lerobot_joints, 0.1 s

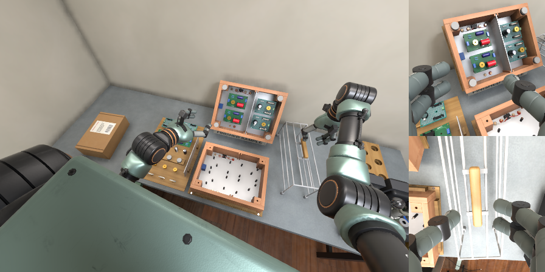R joints 49 -4 54 -2 -103 76, 648 -205 1028, 0 0 -100, 27 -96 0, 36, tips 0 -27 145, 12 26 146, -12 26 146. L joints -26 16 140 14 -44 85, 471 220 1121, 90 -20 -38, -25 -96 -10, 59, tips 0 39 146, 12 -37 147, -12 -37 147. Torso joints 859. Base. Camera 118 31 1608, 50 24 -83, 43 -90 0
{"right_j1.pos": 49.3, "right_j2.pos": -3.5, "right_j3.pos": 53.7, "right_j4.pos": -2.5, "right_j5.pos": -103.1, "right_j6.pos": 76.2, "right_grip.pos": 29, "right_thumb_x.pos": 0.0, "right_thumb_y.pos": -27.2, "right_thumb_z.pos": 145.1, "right_index_x.pos": 11.5, "right_index_y.pos": 26.2, "right_index_z.pos": 146.3, "right_middle_x.pos": -11.5, "right_middle_y.pos": 26.0, "right_middle_z.pos": 146.3, "left_j1.pos": -26.4, "left_j2.pos": 16.3, "left_j3.pos": 140.0, "left_j4.pos": 14.1, "left_j5.pos": -44.0, "left_j6.pos": 85.3, "left_grip.pos": 47, "left_thumb_x.pos": 0.0, "left_thumb_y.pos": 38.8, "left_thumb_z.pos": 145.5, "left_index_x.pos": 11.5, "left_index_y.pos": -37.5, "left_index_z.pos": 146.9, "left_middle_x.pos": -11.5, "left_middle_y.pos": -37.5, "left_middle_z.pos": 146.9, "t1.pos": 858.9, "forward.pos": 0.0, "left.pos": 0.0, "turn_left.pos": 0.0}

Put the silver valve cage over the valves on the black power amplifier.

{"right_j1.pos": 49.0, "right_j2.pos": -3.6, "right_j3.pos": 53.1, "right_j4.pos": -2.4, "right_j5.pos": -102.2, "right_j6.pos": 76.2, "right_grip.pos": 28, "right_thumb_x.pos": 0.0, "right_thumb_y.pos": -27.3, "right_thumb_z.pos": 145.1, "right_index_x.pos": 11.5, "right_index_y.pos": 26.3, "right_index_z.pos": 146.2, "right_middle_x.pos": -11.5, "right_middle_y.pos": 26.1, "right_middle_z.pos": 146.2, "left_j1.pos": -26.4, "left_j2.pos": 16.3, "left_j3.pos": 140.0, "left_j4.pos": 14.1, "left_j5.pos": -44.0, "left_j6.pos": 85.3, "left_grip.pos": 47, "left_thumb_x.pos": 0.0, "left_thumb_y.pos": 38.8, "left_thumb_z.pos": 146.2, "left_index_x.pos": 11.5, "left_index_y.pos": -37.8, "left_index_z.pos": 146.9, "left_middle_x.pos": -11.5, "left_middle_y.pos": -37.8, "left_middle_z.pos": 146.9, "t1.pos": 858.8, "forward.pos": 0.0, "left.pos": 0.0, "turn_left.pos": 0.0}
